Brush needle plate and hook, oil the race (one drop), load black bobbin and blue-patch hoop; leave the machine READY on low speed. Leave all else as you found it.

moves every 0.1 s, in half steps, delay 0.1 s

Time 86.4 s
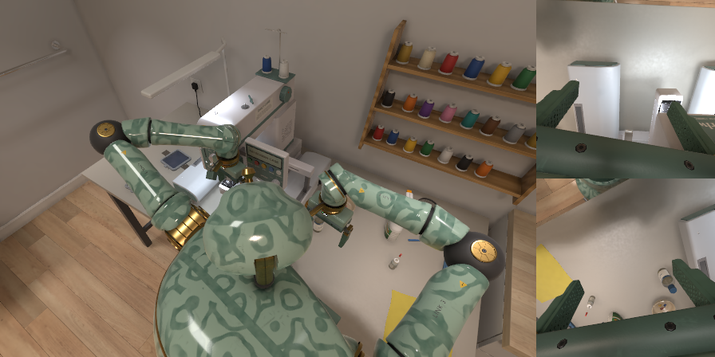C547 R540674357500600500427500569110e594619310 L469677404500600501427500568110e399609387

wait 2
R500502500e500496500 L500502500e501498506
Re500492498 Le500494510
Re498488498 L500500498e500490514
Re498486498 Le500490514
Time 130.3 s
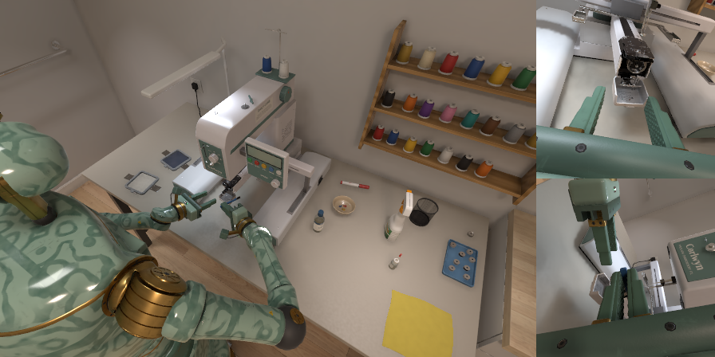C547 R450705409436510576506402519007e504683297 L434716425574528562564500423050e324701388

R436504569513496516500e416574560 L467480485506526497500
R450502554512496510500 L483488493504514497500
R465502538509498507500
R483500519
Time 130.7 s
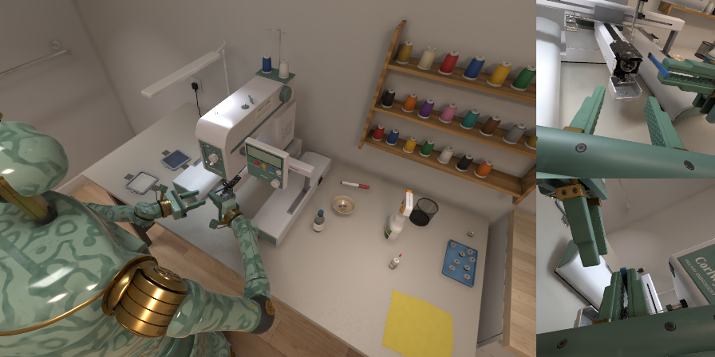C547 R441706420434499575514402511007e489695308 L431714423579526555557500418050e316696393

hold
hold
hold
R508504511
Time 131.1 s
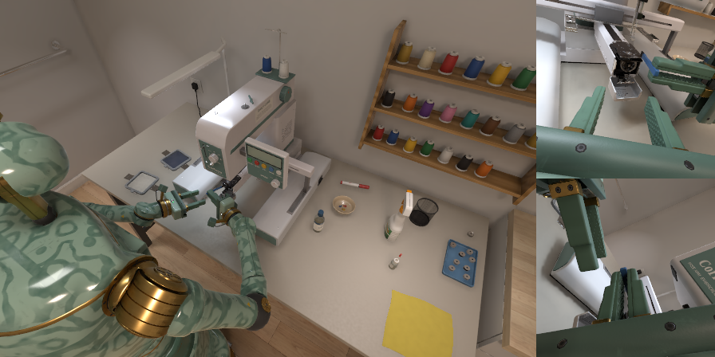C547 R440706420434499575514402511007e488695309 L431714423579526555557500418050e316696393

R516508522500498500500
R515512518e484506517
R510512511e481510509
R511508517 L500498498
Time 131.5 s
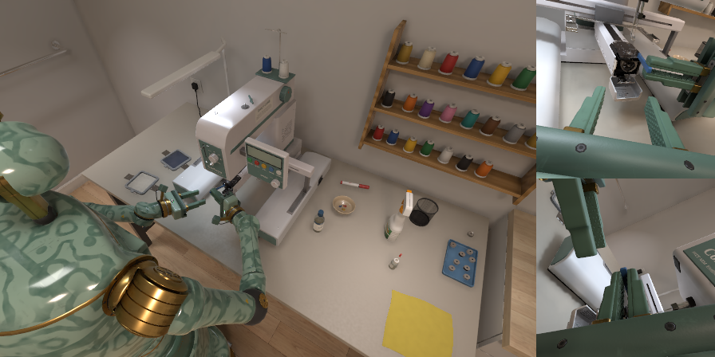C547 R443708424433499574514402511007e485697313 L431714423579526555557500418050e316696393

R516502528
R522500535
R522500535
R521500533e485496533
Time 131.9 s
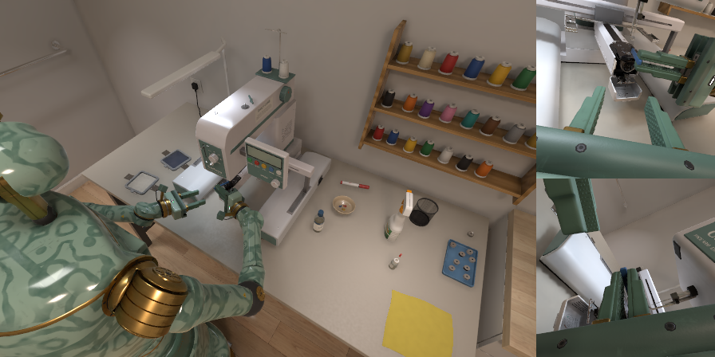C547 R448708432433499574513401511007e484695320 L431714423579526555557500418050e316696393

R518500528
R511500517
hold
hold
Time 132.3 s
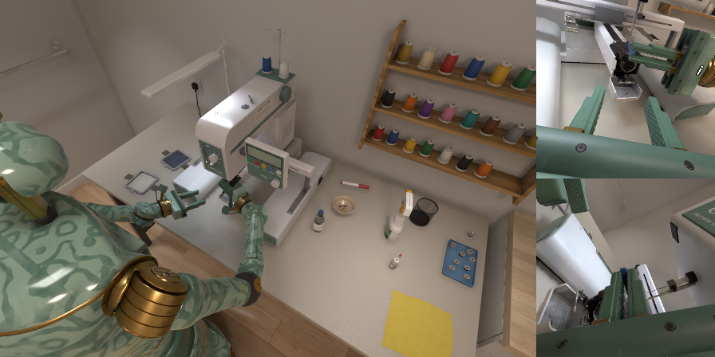C547 R450708435433499574513401511007e482695324 L431714423579526555557500418050e316696393

hold
R492502485
R486502472
R480502463
R478502461498500500500
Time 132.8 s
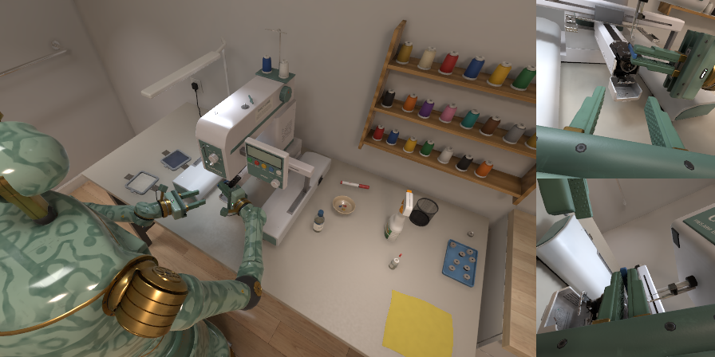C547 R448709430433499574513401511007e482696318 L431714423579526555557500418050e316696393

R478502463
R484502472
R499502496
R513502520
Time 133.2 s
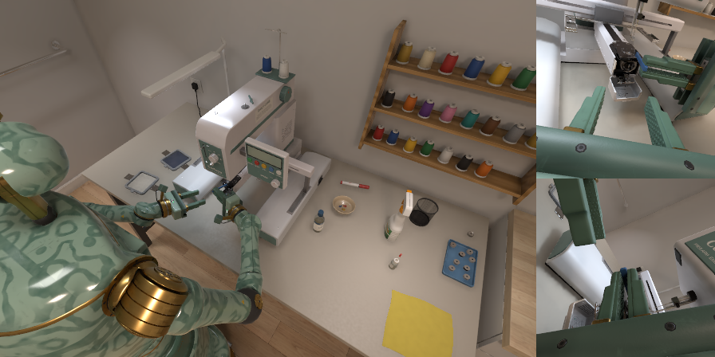C547 R445709426433499574513401510007e482698314 L431714423579526555557500418050e316696393

R522502535
R525502541
R524502537
R521502531
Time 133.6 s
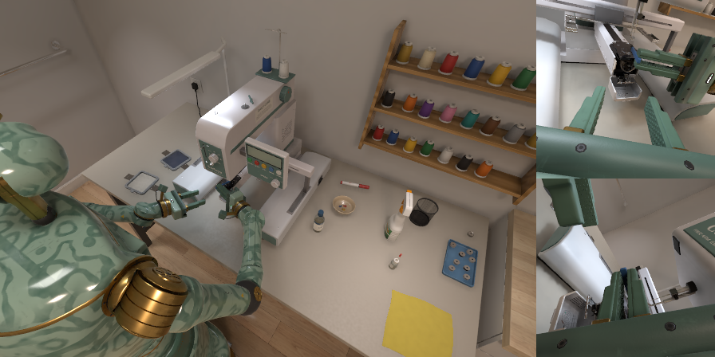C547 R449709432433499574513401510007e482696322 L431714423579526555557500418050e316696393

R513504518
R503502504
R492502487
R482502474
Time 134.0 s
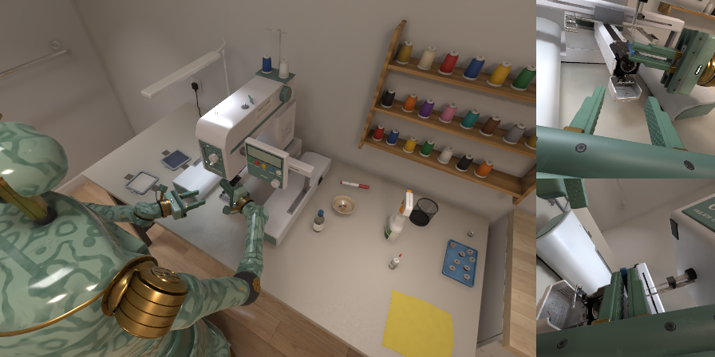C547 R451709435433499575513401510007e481695323 L431714423579526555557500418050e316696393

R476502463
R473502458
R474502462
R477502469e510504470
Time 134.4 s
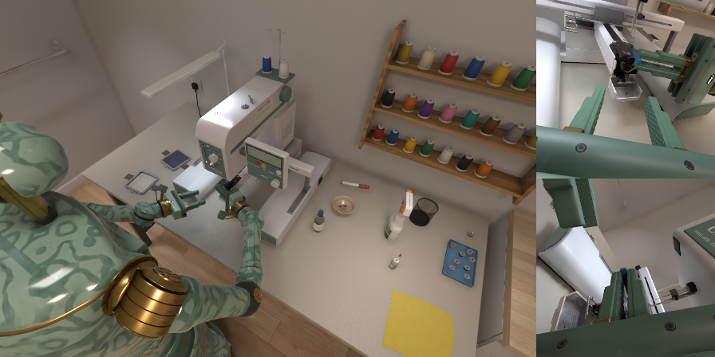C547 R445709427434499575513401511007e482698315 L431714423579526555557500418050e316696393

R477498485
R476496500
R477500510
R482504513
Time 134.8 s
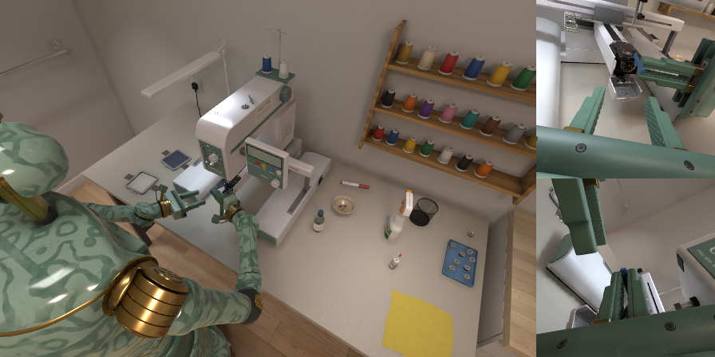C547 R441708426433499575513401511007e482698314 L431714423579526555557500418050e316696393

R497504521
R513504530
R524502537
R526502538
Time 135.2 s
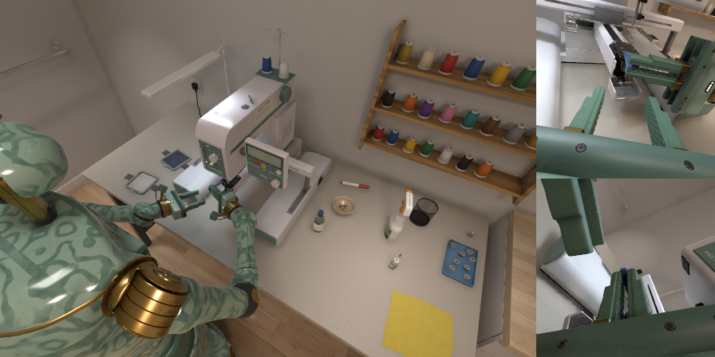C547 R442709431433499574513401510007e480697321 L431714423579526555557500418050e316696393

R524502537
R521502531
R513504518
R505504503
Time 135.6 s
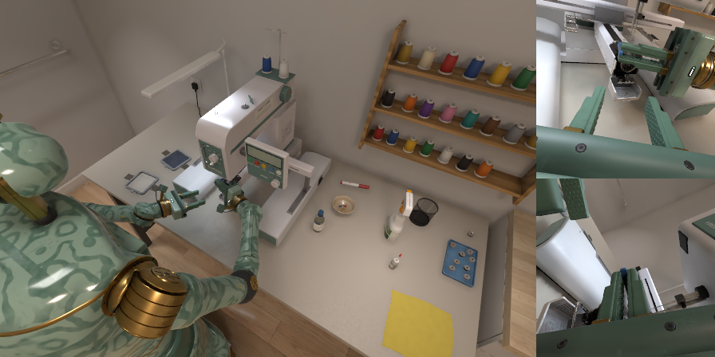C547 R446709438433499574513401510007e479695327 L431714423579526555557500418050e316696393

R494502487
R484502472
R476502461
R471502458
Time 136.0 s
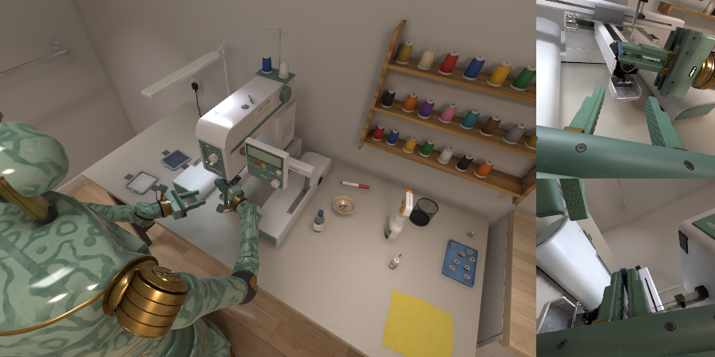C547 R444709435433499575513401510007e479697322 L431714423579526555557500418050e316696393

R474502462
R481502469
R497502492
R511502519
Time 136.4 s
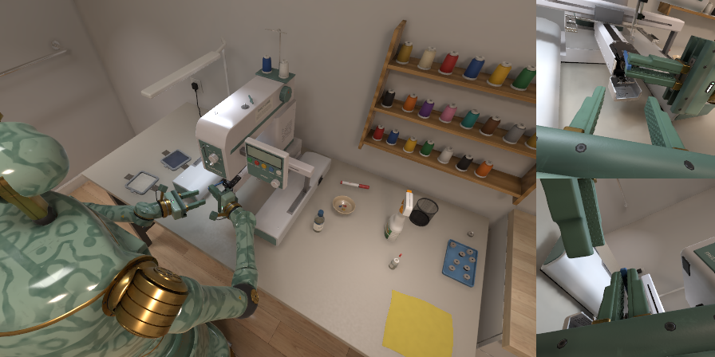C547 R440709429433499574513401510007e480699317 L431714423579526555557500418050e316696393

R522502535
R527504540
R526504536
R521502529
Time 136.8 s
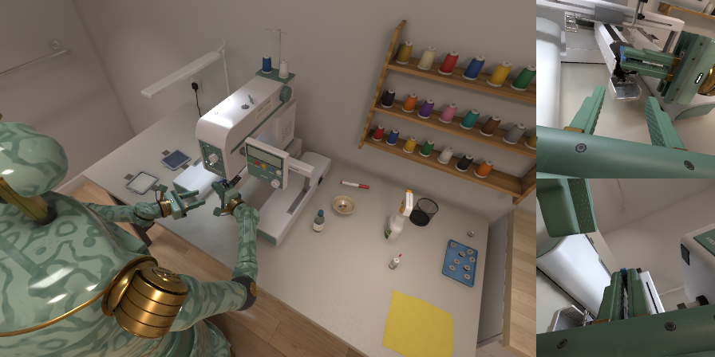C547 R445709437433499574513401510007e478696325 L431714423579526555557500418050e316696393

R513502518
R505504503
R494502485e509502482
R481502467e515510463
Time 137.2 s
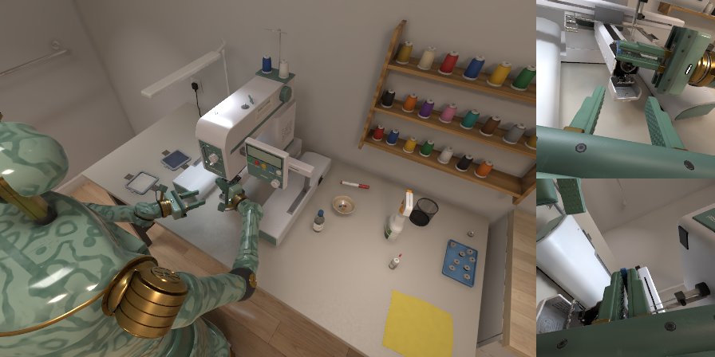C547 R446709438433499574513401510007e479695326 L431714423579526555557500418050e316696393

R473502454
R472502450
R476498447
R485496446496498501500
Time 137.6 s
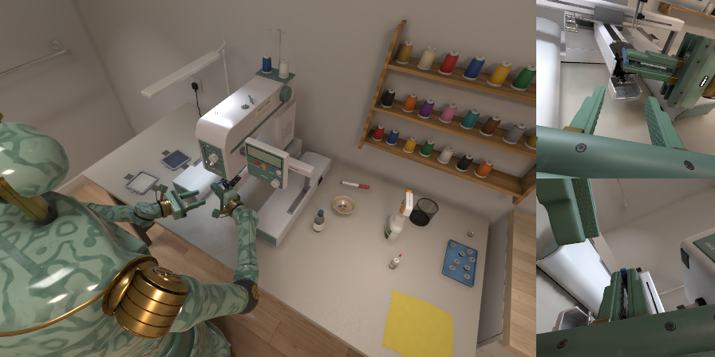C547 R441709429434499575513401510007e481698315 L431714423579526555557500418050e316696393

R504508449491498495500
R521522454488496488500
R526528460486496486500
R526524470486496488500
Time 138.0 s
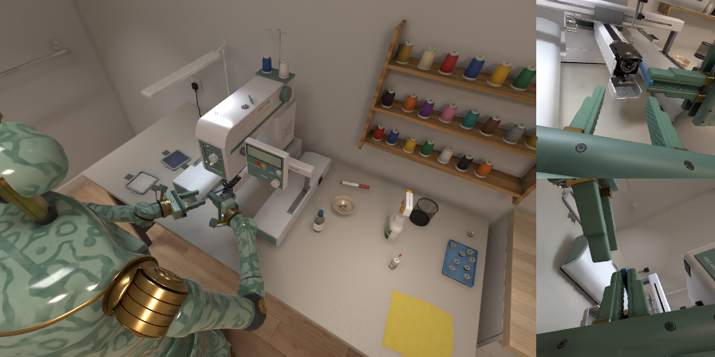C547 R444713418433511573506402520007e489695307 L431714423579526555557500418050e316696393

R516514483
hold
hold
hold
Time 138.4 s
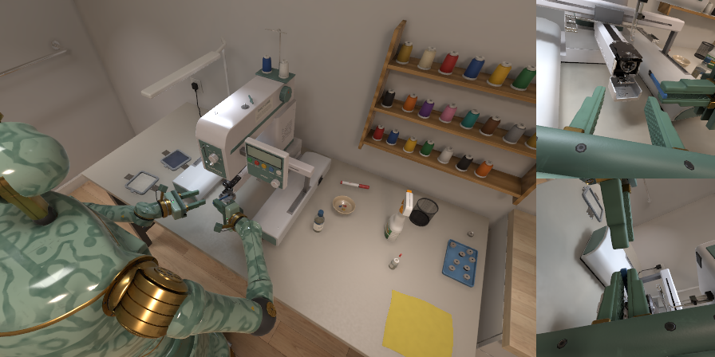C547 R446714415432515572503403523007e492694306 L431714423579526555557500418050e316696393

R497502509502488500500
R495502517502478502500
R495502523503476504500
R500502524503478504500
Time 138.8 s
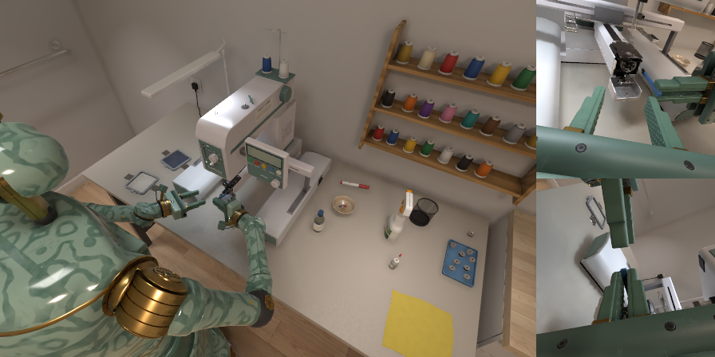C547 R445715419422512561501402521007e490693314 L431714423579526555557500418050e316696393

R505500519502488502500
R508498515
R512498510
R513500508
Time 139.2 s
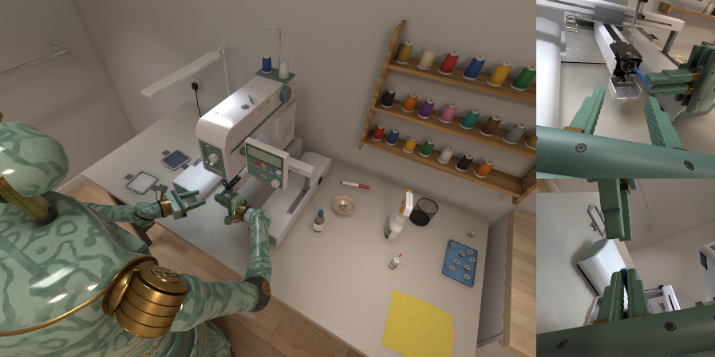C547 R447715423420511559501402521007e488692320 L431714423579526555557500418050e316696393

R504500497
R494498489
R497500496
R505502507
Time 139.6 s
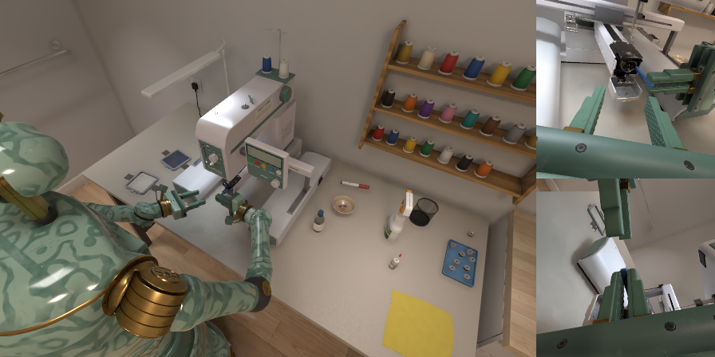C547 R447715422420512559501402521007e489692320 L431714423579526555557500418050e316696393

R502502502
R495502491
R497502496
R505502507
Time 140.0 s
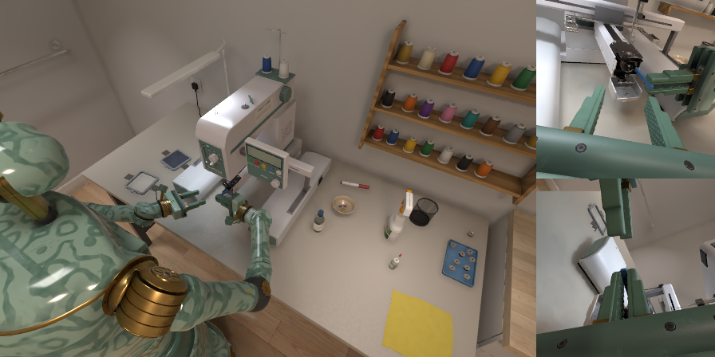C547 R447716422420511558501402521007e488692320 L431714423579526555557500418050e316696393

R501502504 L500500500
R495502493
R498500498
R503500508
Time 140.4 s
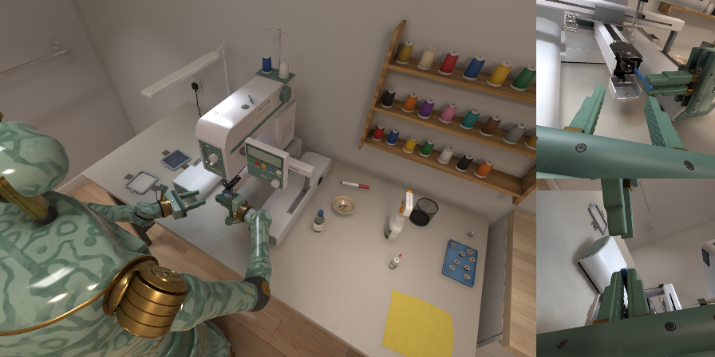C547 R447716422420511559501402521007e488693320 L431714423579526555557500418050e316696393

R498502502
R493502493
R498500498
R503500508
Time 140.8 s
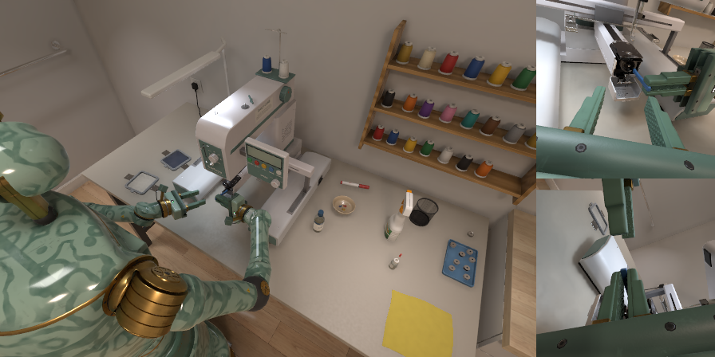C547 R447716422420511559501402521007e487693320 L431714423579526555557500418050e316696393

R498502502
R493502493
R498500498
R503500508
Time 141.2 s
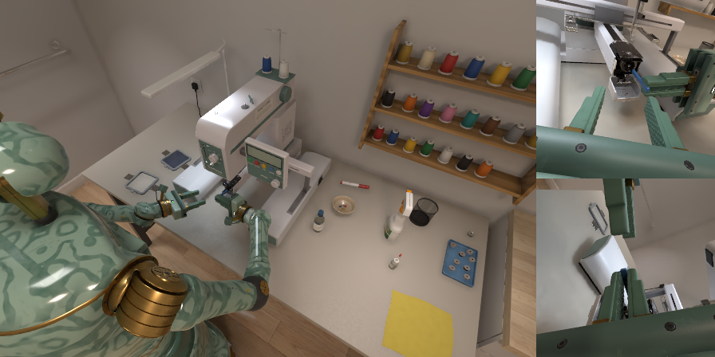C547 R446717423420512559501402521007e487693321 L431714423579526555557500418050e316696393

R500500502e505494505
R493500493
R498498498
R503500508
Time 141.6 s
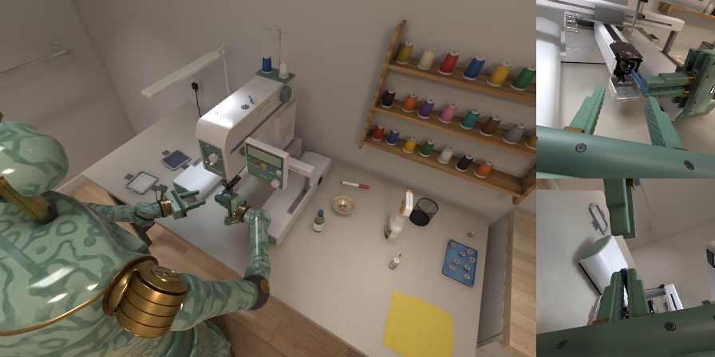C547 R446717423420512559501402521007e487692321 L431714423579526555557500418050e316696393

R499500504
R493500493
R497500496
R503500508
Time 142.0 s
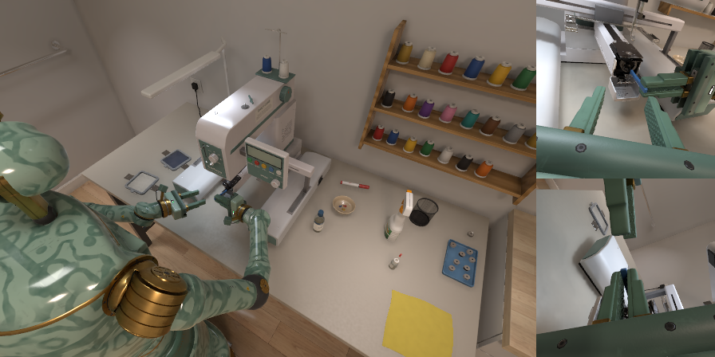C547 R446717423420511559501402521007e487692321 L431714423579526555557500418050e316696393

R499500504
R493500493
R497500496
R503500508
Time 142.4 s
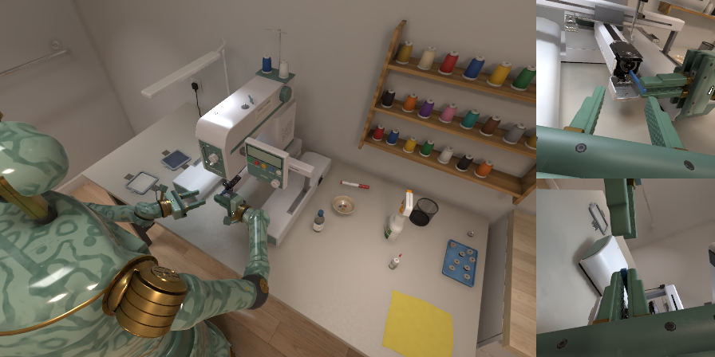C547 R445717423420511559501402521007e487692321 L431714423579526555557500418050e316696393

R499500504
R493500493
R497500496
R503500508498498500500
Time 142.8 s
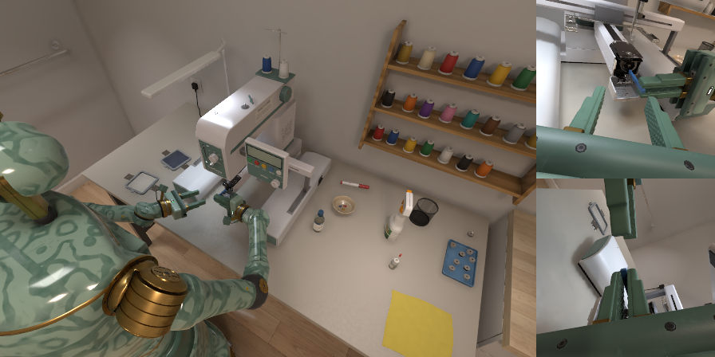C547 R445717424420511559501402520007e487693321 L431714423579526555557500418050e316696393

R499500504
R493500493
R495500497
R501500508
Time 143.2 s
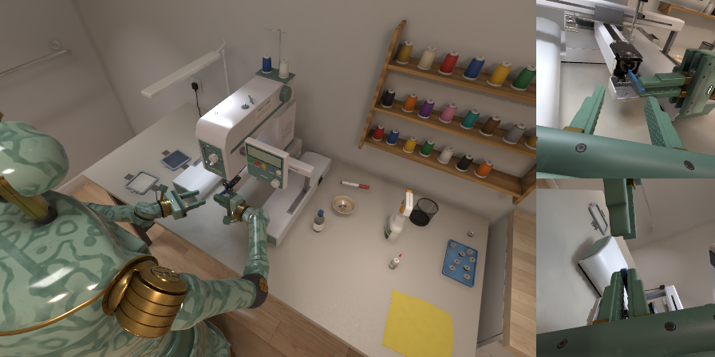C547 R445717424420512558501402521007e486692322 L431714423579526555557500418050e316696393

R499500504
R493500493
R495500497
R501500508
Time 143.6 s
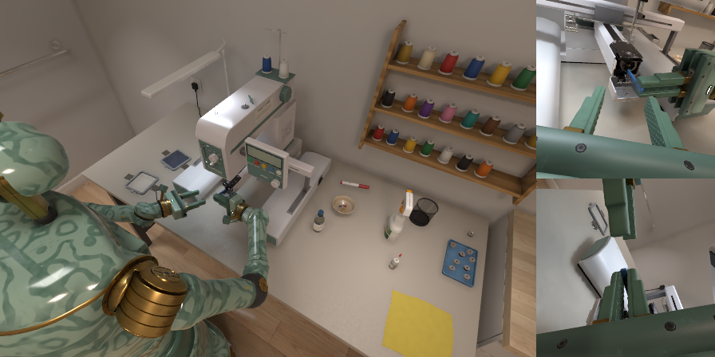C547 R444717424420512558501402520007e486693322 L431714423579526555557500418050e316696393

R499498504
R493500493
R495500497
R501498508
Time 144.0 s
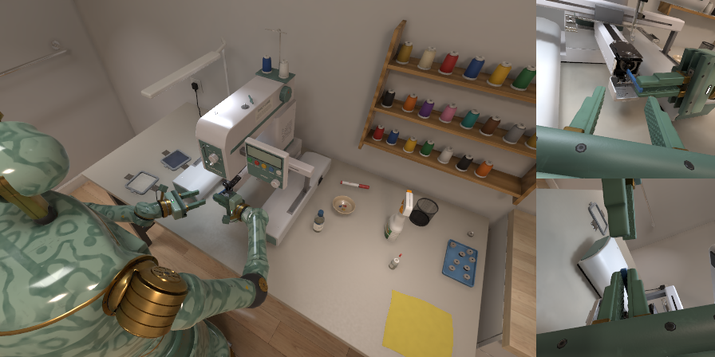C547 R444717424420512558501402521007e486693322 L431714423579526555557500418050e316696393

R497498505
R491498493
R493500493
R498498502
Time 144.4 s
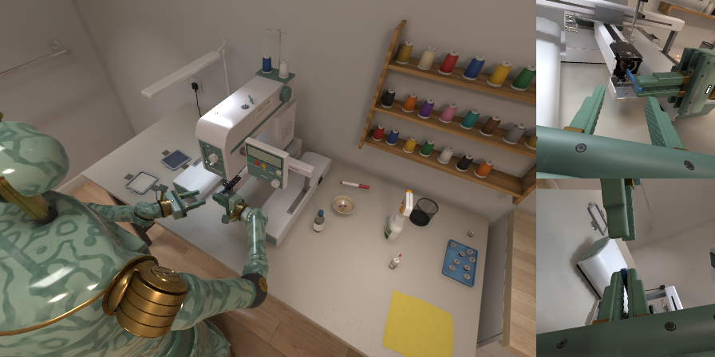C547 R443717424420512558501402521007e486693322 L431714423579526555557500418050e316696393

hold
hold
hold
hold
R495498497
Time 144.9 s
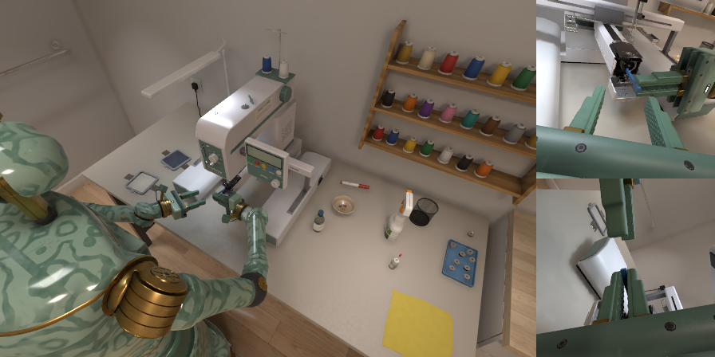C547 R444717425420512558501402521007e486692323 L431714423579526555557500418050e316696393

R493498495
R498498502
R504498510
R499498504
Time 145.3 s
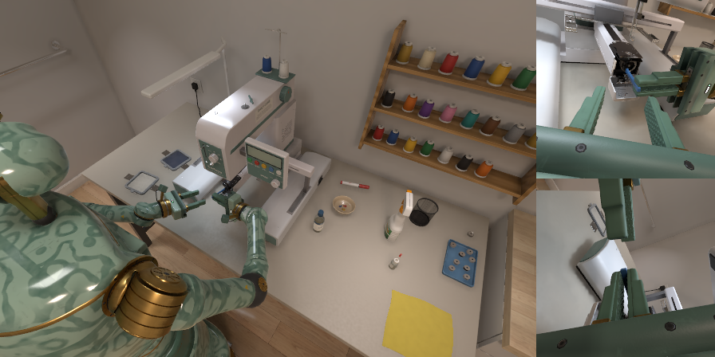C547 R443716425420512558501402521007e486692323 L431714423579526555557500418050e316696393

R493498493
R497498496
R503496508
R499496504
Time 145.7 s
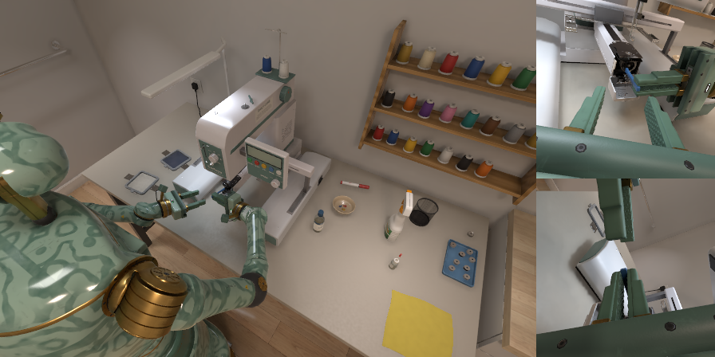C547 R443716425419512558501402521007e486692323 L431714423579526555557500418050e316696393

R493498493
R497496496
R505496507
R501498504
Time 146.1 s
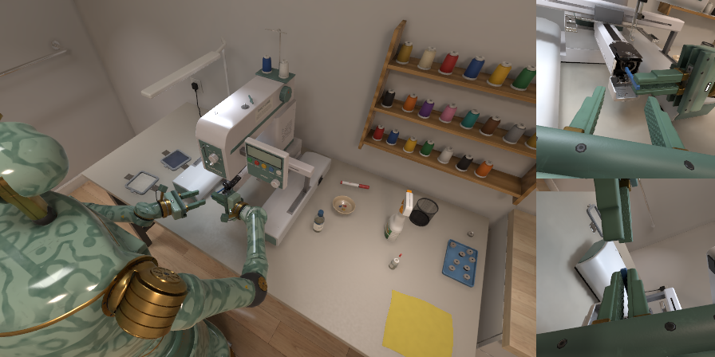C547 R443716426420512558501402521007e486692323 L431714423579526555557500418050e316696393

R493496493
R495496497
R503496508
R500498502
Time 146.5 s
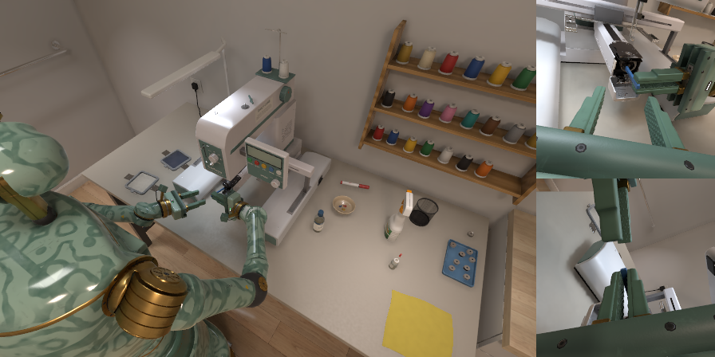C547 R443715426420512558501402521007e486692323 L431714423579526555557500418050e316696393

R493498493
R497498496
R505498507
R502500500e506496501
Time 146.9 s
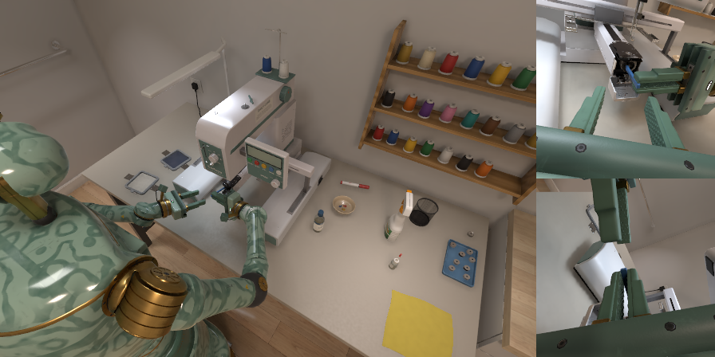C547 R443715426420512558501402521007e486692323 L431714423579526555557500418050e316696393

R495500483
R499500468500510498500
R506496461498520498500
R512494460497522496500
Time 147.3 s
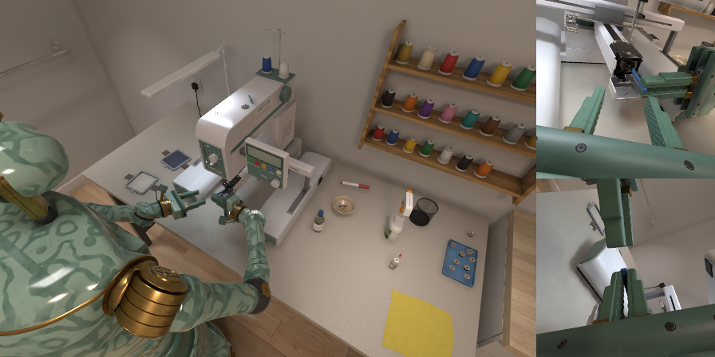C547 R443715419426514566502403522007e490693314 L431714423579526555557500418050e316696393

R515496467497522496500
R509498482500514498500
R503498493
hold
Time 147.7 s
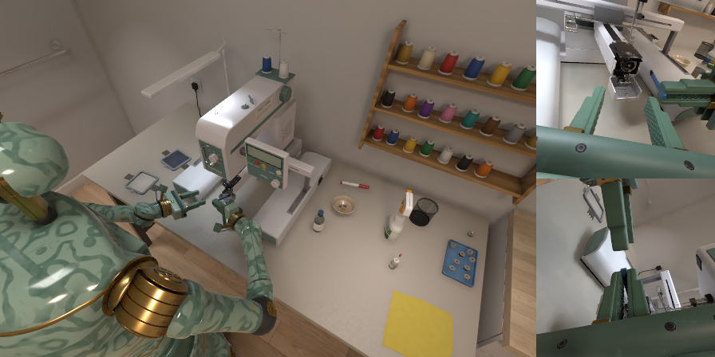C547 R445714415432515572502403523007e492693306 L431714423579526555557500418050e316696393

R500500500
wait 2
R509488482495506497500 L483490497503502493500
R519476465489510494500 L465480493508502487497
R527482453478510487500 L448470488511504482500
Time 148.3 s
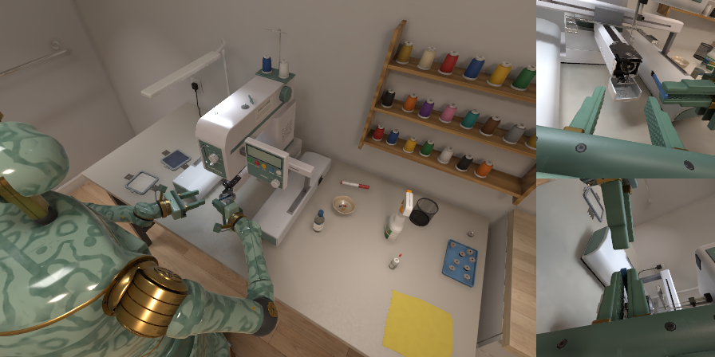C547 R447712412435520574501404527007e498689301 L428712423581521555556500417047e311695391

R534494448467510483500 L437464487515504477500
R539506451463510483500 L437464487514504476500
R542518457459508484500 L441466487515504477500
R541526461455508483500 L443468487515504479500
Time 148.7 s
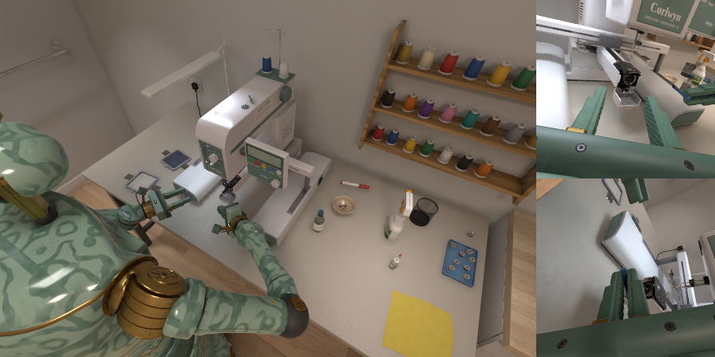C547 R456713401445547569492415552007e515667300 L414705420585501553553499415047e297691382

R546532458450512479500 L439466487515504477497e452464489
R557536451441516473500 L429460485516504473500e449450508
R564540444435518470500e514456526 L430460482516504473500
R568538441434520466500 L447470486513504480500
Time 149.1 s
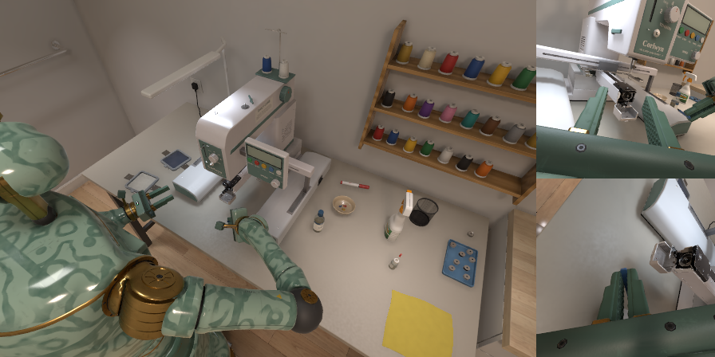C547 R468721390464581547487446583007e519658302 L400697416585481549550500413044e286681382

R567536439436522463500 L468480491508504487500
R565534439440524463500 L487490496
R557526449448520468500
R541518461462514476500
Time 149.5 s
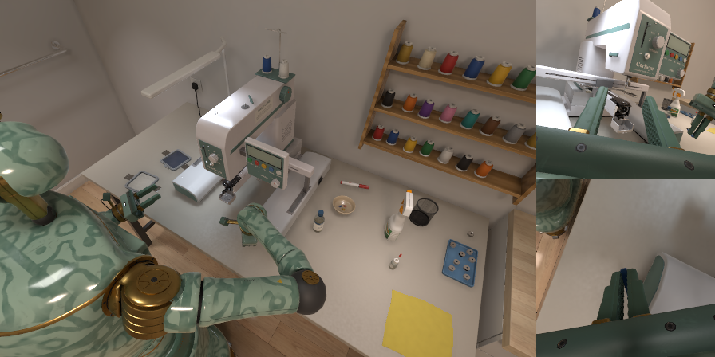C547 R483728377493599511494489599007e519652310 L396694415585474547549500413044e284678383

R525510476476508486500
hold
R502500498
hold
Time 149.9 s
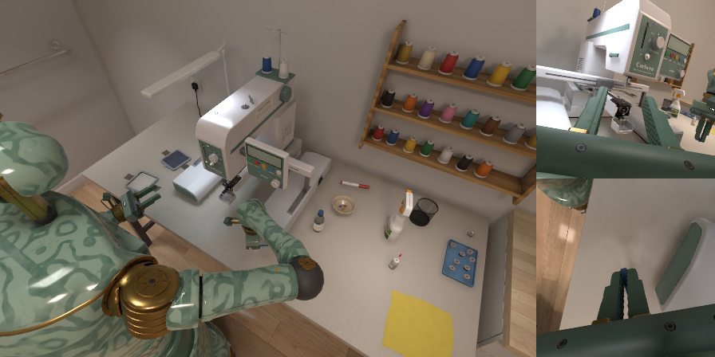C547 R486729374500600500498500600007e518651314 L396694415584474547549500413044e284678383

R498500500500500500500
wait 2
R500498498
hold
B501496501
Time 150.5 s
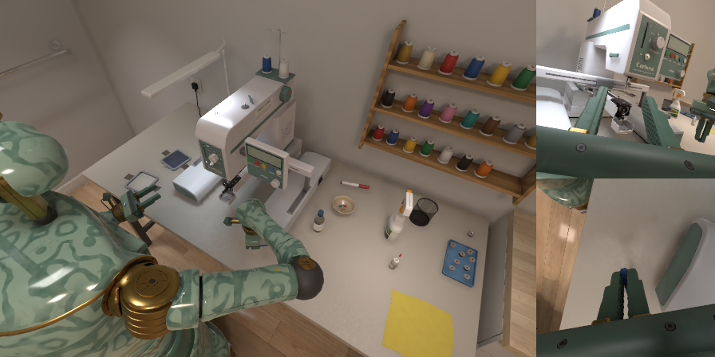C547 R486729374500600500498500600007e518652314 L396694415584474547549500413044e284678383

B504489503
B507480506
B509471509
B511463511
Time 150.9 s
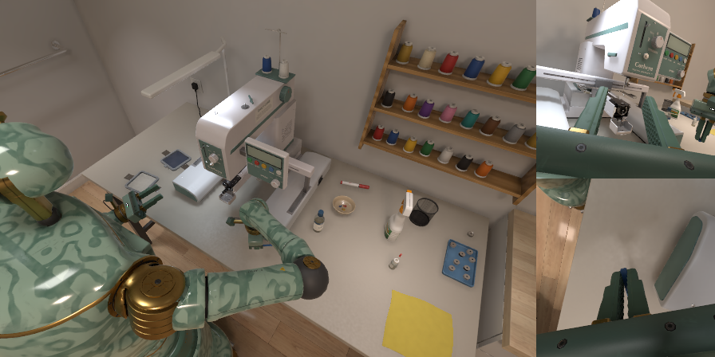C547 R491729374500600500496500600007e527651314 L400694414584474548550500413044e291678379

B514457513
B516451515
B518446517
B519441518
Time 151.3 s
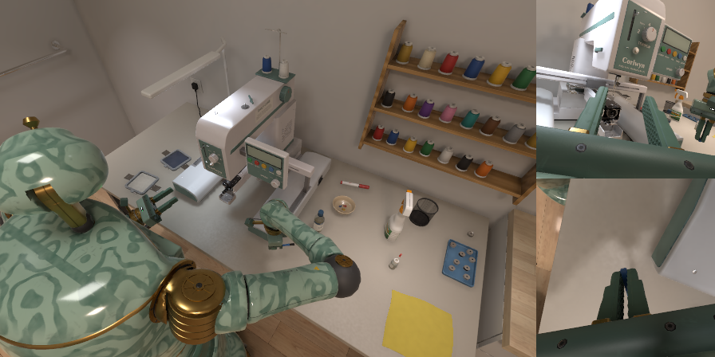C547 R510729374500600500492500600007e549652316 L417694410582474552553500415044e310678370

B520438518
B521436519
B521436520
B521437519
